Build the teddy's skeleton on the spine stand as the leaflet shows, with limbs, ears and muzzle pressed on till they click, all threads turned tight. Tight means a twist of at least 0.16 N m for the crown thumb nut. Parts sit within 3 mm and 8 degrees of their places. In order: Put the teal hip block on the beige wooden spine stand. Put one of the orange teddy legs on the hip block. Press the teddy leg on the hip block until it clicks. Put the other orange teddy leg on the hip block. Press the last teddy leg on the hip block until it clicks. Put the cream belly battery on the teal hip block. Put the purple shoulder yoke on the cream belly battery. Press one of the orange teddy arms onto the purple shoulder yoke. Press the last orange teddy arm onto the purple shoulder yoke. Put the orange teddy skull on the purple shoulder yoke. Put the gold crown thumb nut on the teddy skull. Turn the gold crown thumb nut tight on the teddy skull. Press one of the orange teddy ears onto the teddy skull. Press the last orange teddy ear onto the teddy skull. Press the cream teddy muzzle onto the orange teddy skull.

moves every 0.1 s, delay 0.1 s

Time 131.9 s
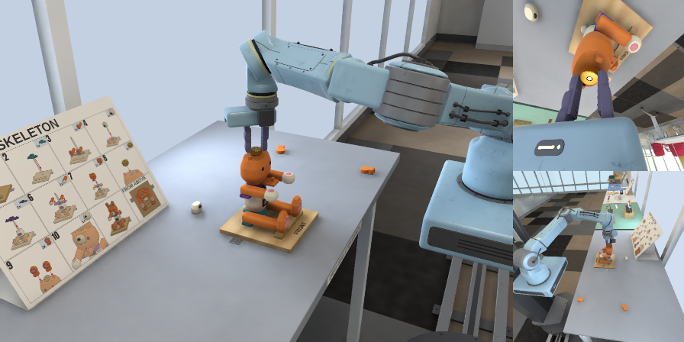C526 R503604489500600500597500523027e560555431

hold
R500501500499498500500
R501500502499489500500e498504501
R501499504500477500500
R499500506500462500500e501486506
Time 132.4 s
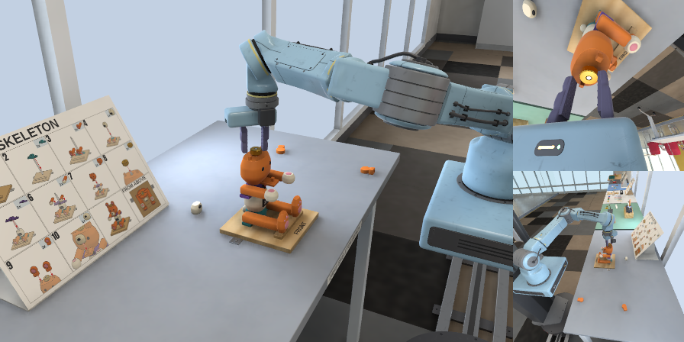C526 R503604490500600500594500534033e560555431

R498500506500452500500
R496501505500449500500e503469515
R494500504500447500500e504467518
R493499503500447500500
R493499501500447500500
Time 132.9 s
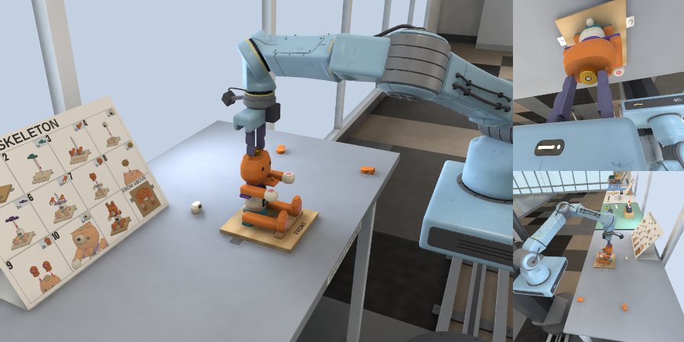C526 R501604492500600500531500595033e561540439

R493499500500447500500
R493500499500447500500
R493500497500446500500
R495499495500447500500e503482517
R496499495500446500500e503484516
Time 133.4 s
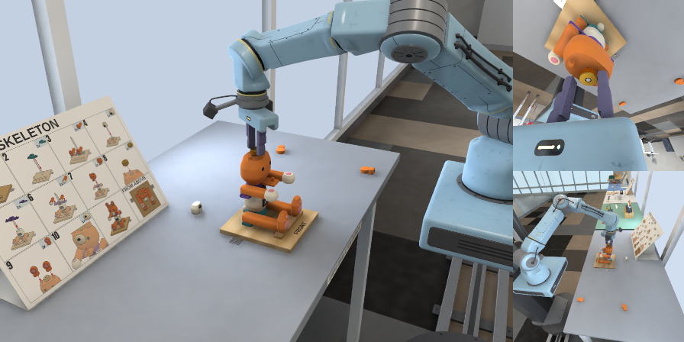C526 R497604491500600500436500577033e563528450

R496500494500446500500e503485516
R498500494500448500500
R500500493500448500500
R501500493500447500500
R502500493500447500500
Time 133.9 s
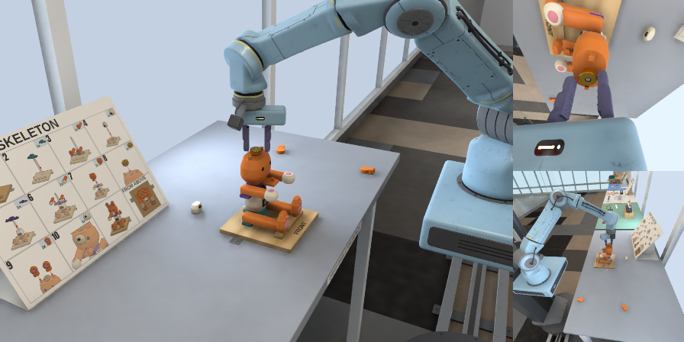C526 R496604488500600500401500485033e565520459

R503500494500448500500
R504500494500448500500
R504499496500457500500e504491512
R504499498500468500500e503494507
R503500500500482500500
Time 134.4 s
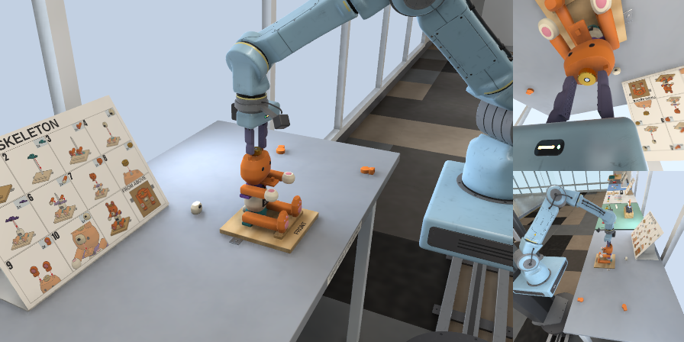C526 R498604485500600500450500413033e568514467

R502501502500494500482
R501500502
hold
R500500500500501500500
hold
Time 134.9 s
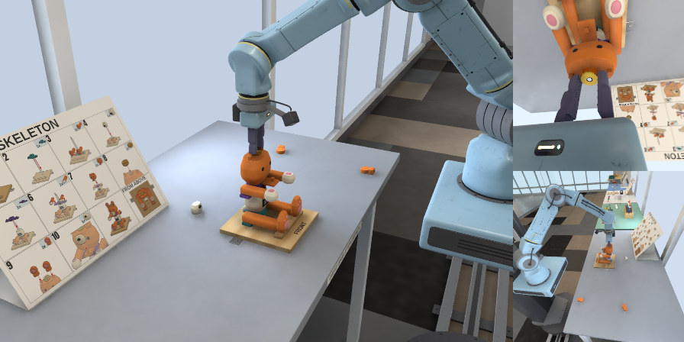C526 R499604486500600499459500409025e568513468

hold
hold
hold
R498500500500511500500
R497500500500524500500
R496500502500538500500
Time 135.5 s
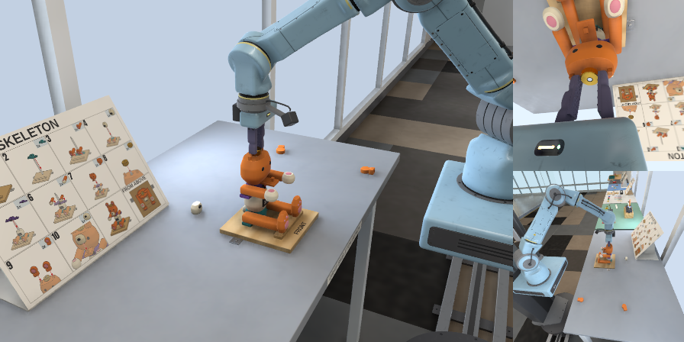C526 R498604486500600500449500414024e567514466

R496500503500548500500
R496500504500552500500
R498500505500554500500e495515480
R499500505500553500500e495516480
R500500505500553500500e495516481
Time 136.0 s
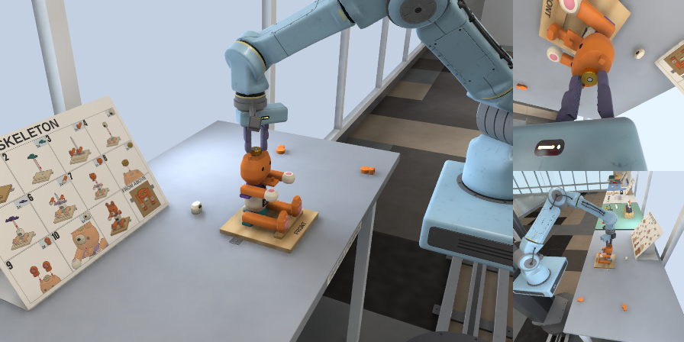C526 R497604488500600500401500489024e565521456

R501500505500554500500
R503500505500553500500
R504500504500553500500
R505500504500554500500
R506500503500554500500e496522480
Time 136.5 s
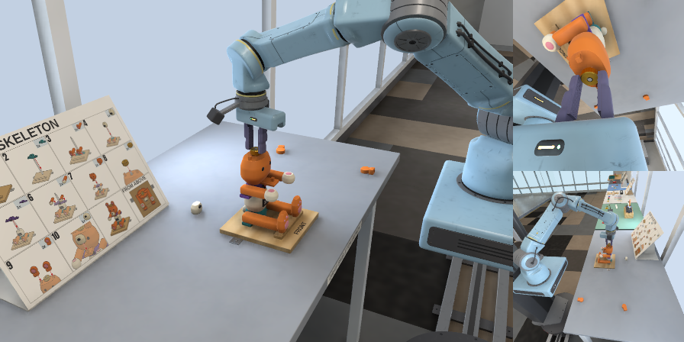C526 R497604491500600500438500578024e563530447

R506500501500554499500
R507500500500553500500
R507500499500553500500
R507500498500553500500
R507500496500554500500
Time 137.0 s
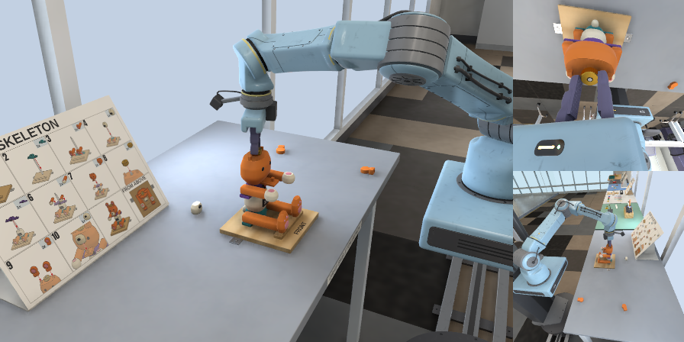C526 R500604492500600500534500594024e561543437

R506500495500554500500e497530484
R504500494499553499500e496531487
R502501496499543500500e495529491
R501501497500531500500e495528493
R501501498500517500500
